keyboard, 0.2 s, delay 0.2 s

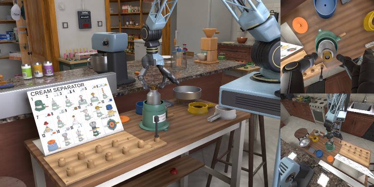R 62 357 1367, 3 100 3, 99 -4 13, 59, tips 0 -43 176, 30 118 163, 0 40 178, -30 124 157. Base. Camera 573, -1 28 96, 100 3 0

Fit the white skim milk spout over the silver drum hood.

> d18 r17 w5 q6
